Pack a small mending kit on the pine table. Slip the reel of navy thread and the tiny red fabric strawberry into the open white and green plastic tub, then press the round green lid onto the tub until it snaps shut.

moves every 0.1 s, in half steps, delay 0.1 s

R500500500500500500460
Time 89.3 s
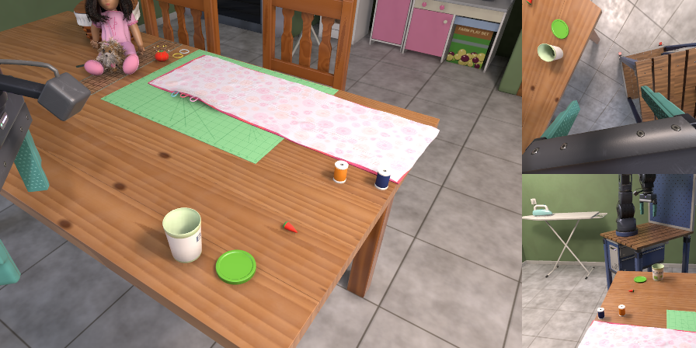C540 R444576316500600500520500402110e431451210

R513506513500498498460
R535514533502494498460
R562526557502490496460
R580534575504488494466
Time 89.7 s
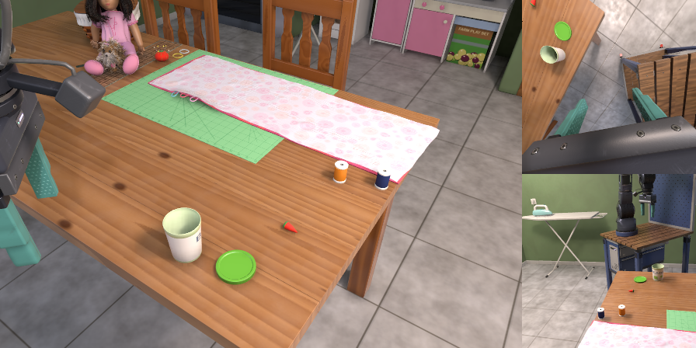C540 R449578320501600501523501403070e432452215

R591540586505486492500
R597540588505486492500
R597542588505484492500
R597540588505486492500
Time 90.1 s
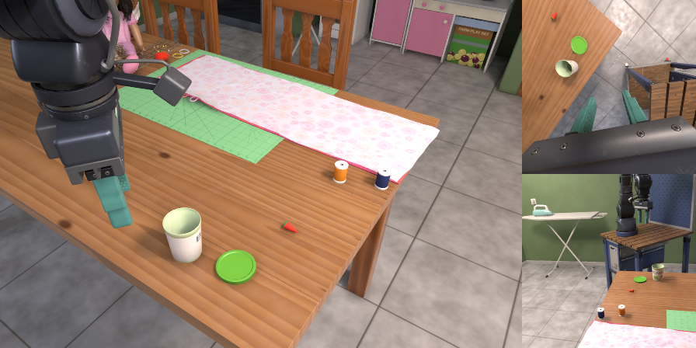C540 R465585336505600503532502405046e438457232

R595540588505484492500
R595540588505486492500
R595542590507484493500
R597542590507486493500
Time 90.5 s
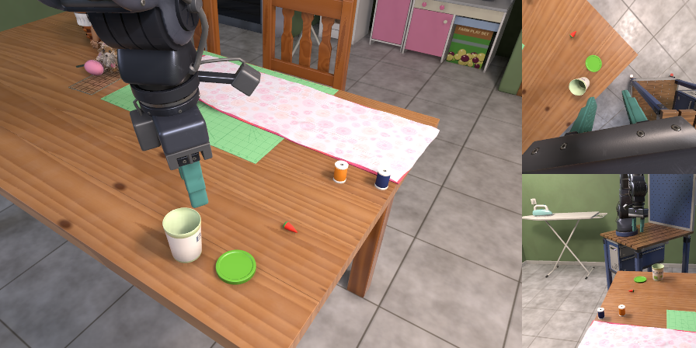C540 R483592351509599506540502408046e446464248

R595540590507484491500
R595540590505486490500
R595540588505484492500
R597540588505486492500
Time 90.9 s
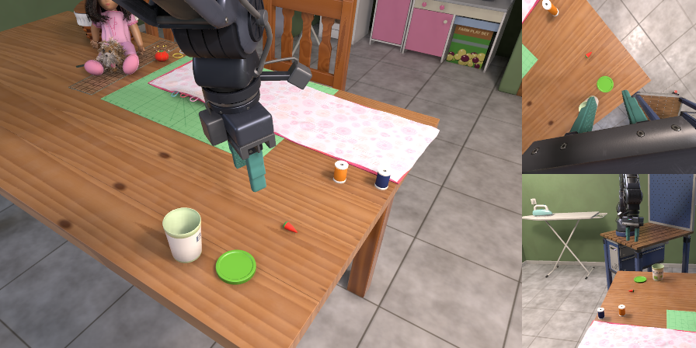C540 R500600367513599510549503413046e455474263

R595540588507484493500
R595540590507486493500
R595540590507484493500
R595540590505486492500
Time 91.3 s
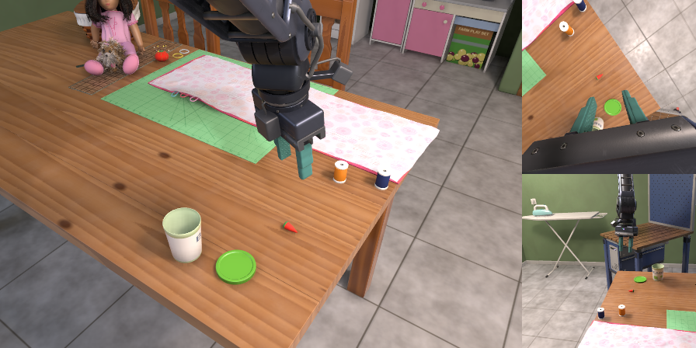C540 R517607383516598514557503418046e465486275

R595540590505484492500
R595540590505486492500
R595540590507484493500
R595540590507486491500
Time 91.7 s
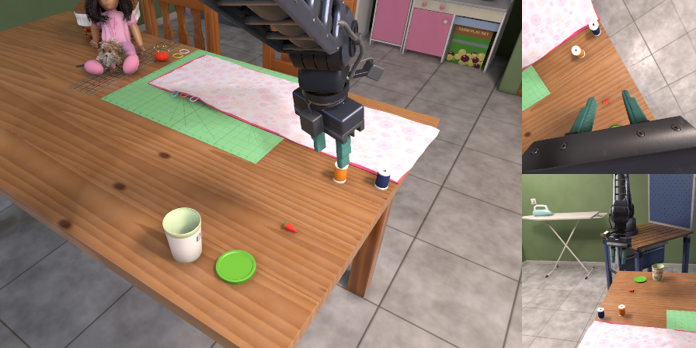C540 R534614399519597518564502423046e476502286

R595540590507484491500
R593540590505484492500
R595540590505484492500
R593542590507486493500
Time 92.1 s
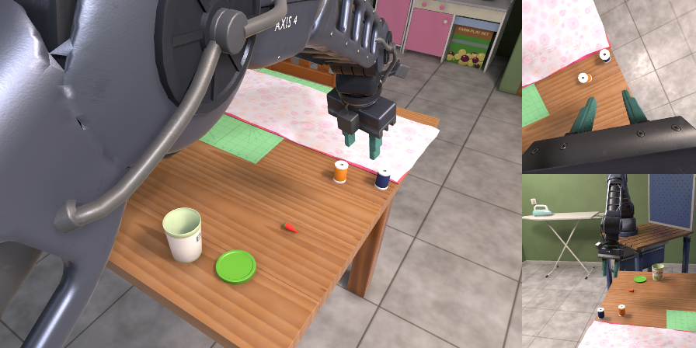C540 R551621414521595523571501430046e487522295

R588554583507488493500
R576572572504488494500
R554582553
R532580531502496496500
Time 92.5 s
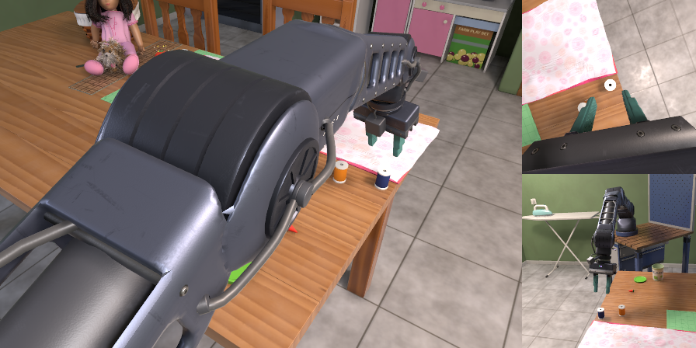C540 R565633427522594526576500435046e495551304

R511558513
hold
R500510500
R500500500
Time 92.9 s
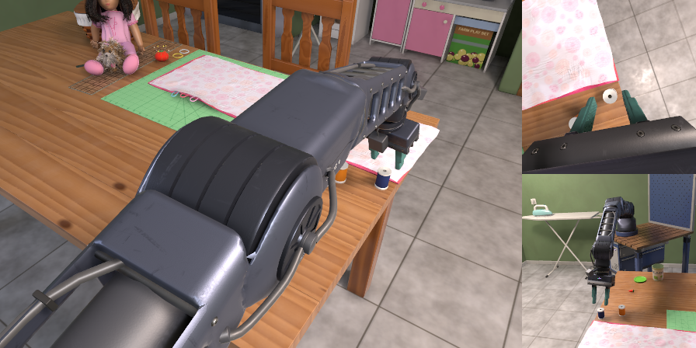C540 R567640429523593527577500436046e495558305

hold
R500500500
R502514502502500500500
R502534504
R504548504502500498500
R502548502502500498500
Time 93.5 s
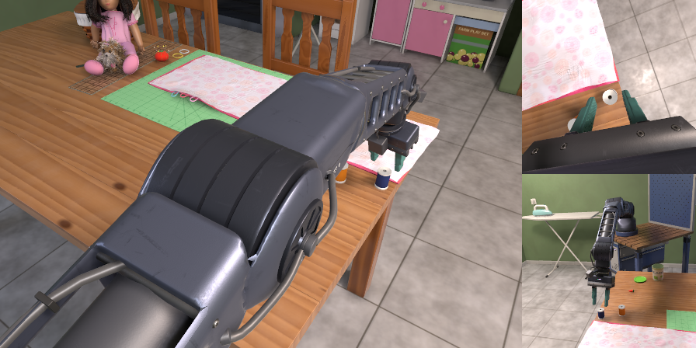C540 R567644429523593528577500436046e496561306

R500534500
R500518500
R500504500
R500500500500500500495
